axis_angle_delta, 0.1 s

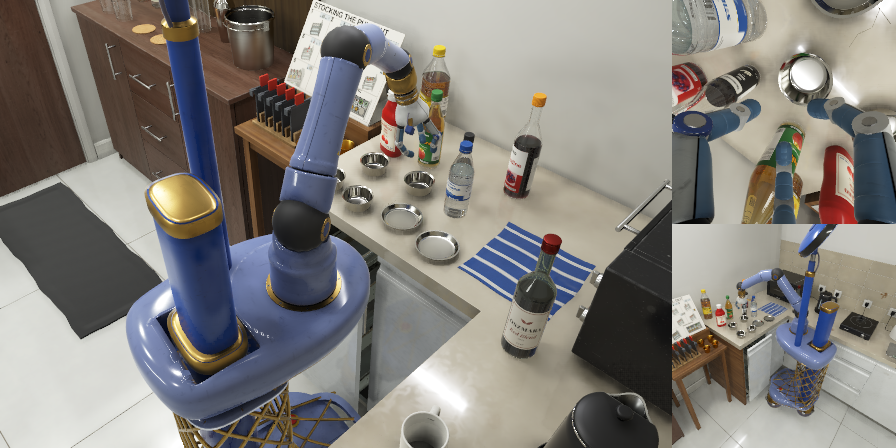R 571 202 622, 27 -19 -94, -24 94 -26, 51, tips 0 -34 146, 29 17 146, -29 17 146. Base. Camera -400 -749 1480, 45 62 -65, 81 -58 1

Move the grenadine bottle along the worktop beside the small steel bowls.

position: 1.5 -1.5 2.5; rotation: 0.47 -0.30 -0.83 9.0; gripper: 5.1; thumb: 0.0 0.0 0.0; index: 0.0 0.0 0.0; middle: 0.0 0.0 0.0
base: 0.0 0.0 0.0
